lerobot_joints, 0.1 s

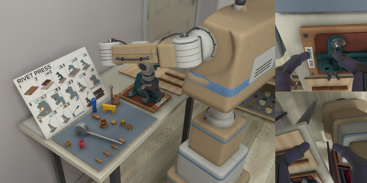R joints 93 63 -119 136 -56 -15 -15, 248 -280 98, 3 24 -97, -99 17 1, 45, tips 0 -31 146, 0 30 146. L joints 77 23 -103 107 -61 -18 -2, 330 104 53, 5 -24 -97, 98 18 1, 44, tips 0 31 146, 0 -30 146. Torso joints 561. Base. Camera -436 931 853, 60 -57 -56, -69 -72 0
{"right_j1.pos": 93.3, "right_j2.pos": 63.2, "right_j3.pos": -119.2, "right_j4.pos": 135.8, "right_j5.pos": -55.9, "right_j6.pos": -14.6, "right_j7.pos": -15.3, "right_grip.pos": 35, "right_thumb_x.pos": 0.0, "right_thumb_y.pos": -30.9, "right_thumb_z.pos": 145.8, "right_index_x.pos": 0.0, "right_index_y.pos": 30.3, "right_index_z.pos": 146.4, "left_j1.pos": 77.1, "left_j2.pos": 23.3, "left_j3.pos": -103.0, "left_j4.pos": 106.5, "left_j5.pos": -60.9, "left_j6.pos": -18.0, "left_j7.pos": -1.8, "left_grip.pos": 35, "left_thumb_x.pos": 0.0, "left_thumb_y.pos": 30.9, "left_thumb_z.pos": 146.1, "left_index_x.pos": 0.0, "left_index_y.pos": -30.1, "left_index_z.pos": 146.5, "t1.pos": 560.6, "forward.pos": 0.0, "left.pos": 0.0, "turn_left.pos": 0.0}

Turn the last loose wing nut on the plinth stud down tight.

{"right_j1.pos": 93.3, "right_j2.pos": 63.3, "right_j3.pos": -119.2, "right_j4.pos": 135.9, "right_j5.pos": -55.9, "right_j6.pos": -14.7, "right_j7.pos": -15.3, "right_grip.pos": 35, "right_thumb_x.pos": 0.0, "right_thumb_y.pos": -30.3, "right_thumb_z.pos": 145.8, "right_index_x.pos": 0.0, "right_index_y.pos": 29.8, "right_index_z.pos": 146.4, "left_j1.pos": 76.9, "left_j2.pos": 23.5, "left_j3.pos": -103.1, "left_j4.pos": 107.7, "left_j5.pos": -61.1, "left_j6.pos": -18.1, "left_j7.pos": -1.1, "left_grip.pos": 23, "left_thumb_x.pos": 0.0, "left_thumb_y.pos": 10.6, "left_thumb_z.pos": 140.1, "left_index_x.pos": 0.0, "left_index_y.pos": -30.6, "left_index_z.pos": 146.4, "t1.pos": 560.6, "forward.pos": -0.1, "left.pos": -0.1, "turn_left.pos": 0.0}
